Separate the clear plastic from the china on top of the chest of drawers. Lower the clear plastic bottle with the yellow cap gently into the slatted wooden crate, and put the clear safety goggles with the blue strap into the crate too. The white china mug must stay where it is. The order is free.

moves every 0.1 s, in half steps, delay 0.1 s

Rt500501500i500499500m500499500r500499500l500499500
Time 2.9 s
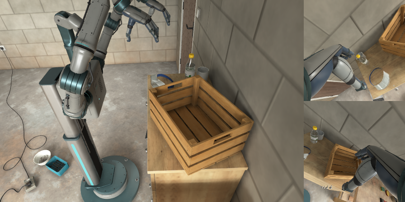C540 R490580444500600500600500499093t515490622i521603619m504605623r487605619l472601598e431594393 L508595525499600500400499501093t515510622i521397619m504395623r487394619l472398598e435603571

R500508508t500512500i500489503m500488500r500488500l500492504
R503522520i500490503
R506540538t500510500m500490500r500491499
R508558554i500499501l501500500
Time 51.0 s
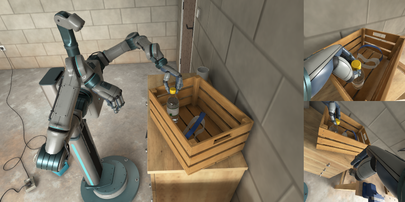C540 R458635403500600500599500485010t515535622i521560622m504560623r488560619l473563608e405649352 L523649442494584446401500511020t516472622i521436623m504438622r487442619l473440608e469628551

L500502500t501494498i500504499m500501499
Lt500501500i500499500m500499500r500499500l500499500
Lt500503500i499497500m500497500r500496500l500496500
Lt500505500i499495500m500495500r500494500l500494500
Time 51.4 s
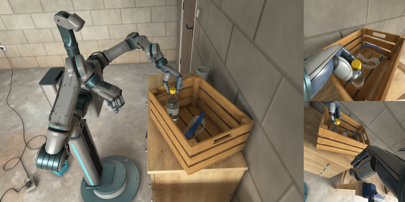C540 R458635403500600500599500485010t515535622i521560622m504560623r488560619l473563608e405649352 L523649442494584446401500511024t516474622i521434623m504437622r487441619l473440608e469628551

Lt499513500i500486500m500488501r500481500l499485500
Lt499510500i500485499m500486501r500483500l499484499
Lt499506500i500490499m500490501r500487500l500487499
Lt500501500i500499500l501493499
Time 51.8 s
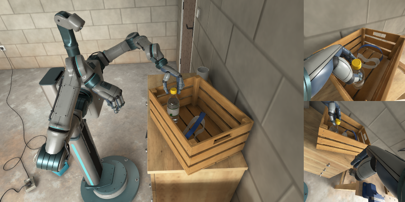C540 R458635403500600500599500485010t515535622i521560622m504560623r488560619l473563608e405649352 L523649442494584446401500511048t515484622i521419623m504424623r487423620l472423607e469628551

hold
L500498500l500499500
L500486506i500501500
L503470512
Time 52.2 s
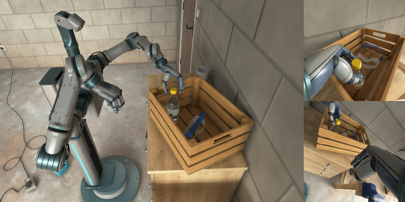C540 R458635403500600500599500485010t515535622i521560622m504560623r488560619l473563608e405649352 L523649442494584446401500511049t515484622i521420623m504421623r487421620l473419607e469627551

L503448518e494488502
L503430520t500506500i500494500m500493500r500494500l500494498e492482500
L505416516502500498500t500518500i500483498m500481500r500485500l500486495e490472490
L504408508t500524500i501477496m500477500r500478501l500483493e489464476
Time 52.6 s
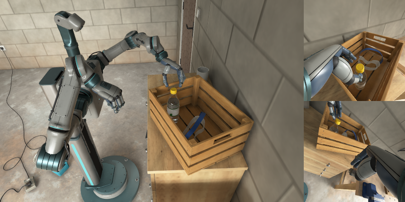C540 R458635403500600500599500485010t515535622i521560622m504560623r488560619l473563608e405649352 L524637446494584446401500511056t515488622i521417623m504417623r487417620l473416606e467623551

L504410502504500498500m500481500e491464468
L504418500l499493496e491466466
L504438498502500498500r500495498l499496498e493474472
L504458500r500497499
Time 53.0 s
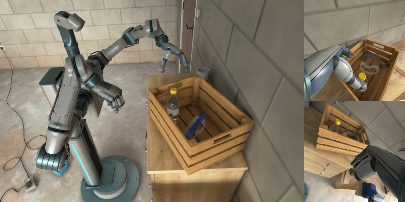C540 R458635403500600500599500485010t515535622i521560622m504560623r488560619l473563608e405649352 L525618447495585448401501511093t515509622i522397619m504395623r487397621l472400599e465616544

L502478500
L500492500
hold
hold
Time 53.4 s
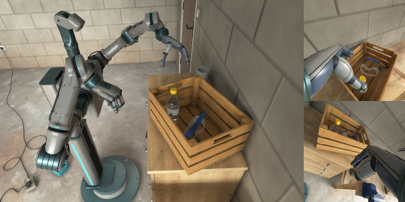C540 R458635403500600500599500485010t515535622i521560622m504560623r488560619l473563608e405649352 L525614447496585448401502511093t515509622i522397619m504395623r487395620l472399599e465615543

Rt500488500i500512501m500512500r500512500l500510500
Rt500476500i500518501m500519500r500519500l498521498
Rt500468500i500531499m500533500r500530501l499530494
Rt500466500i500529497m500530501r500532501l499525493
Rt500476499i500524495m500524499r500523500l501515494
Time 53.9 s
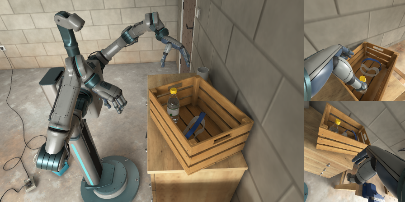C540 R458635403500600500599500485063t515508623i521585623m504587624r488586621l471588605e405649352 L525614447496585448401502511093t515509622i522397619m504395623r487395620l472399599e465615543

Rt500487499m500513499l501508496
Rr500506498l500506497
hold
hold
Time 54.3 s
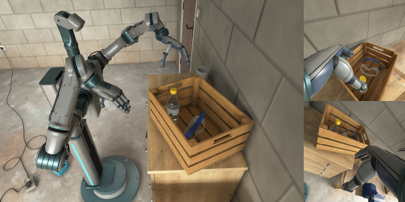C540 R458635403500600500599500485093t515490622i521603619m504605623r488604620l472600599e405649352 L525614447496585448401502511093t515509622i522397619m504395623r487395620l472399599e465615543

hold
hold
hold
hold
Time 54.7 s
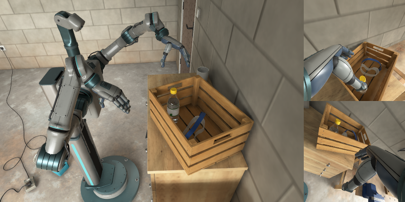C540 R458635403500600500599500485093t515490622i521603619m504605623r488606619l471602598e405649352 L525614447496585448401502511093t515509622i522397619m504395623r487395620l472399599e465615543

hold
hold
hold
hold
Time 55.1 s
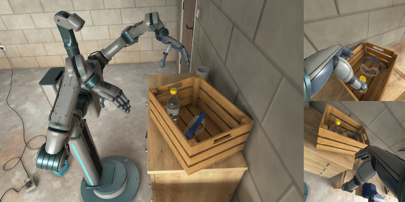C540 R458635403500600500599500485093t515490622i521603619m504605623r488606619l471602598e405649352 L525614447496585448401502511093t515509622i522397619m504395623r487395620l472399599e465615543

done
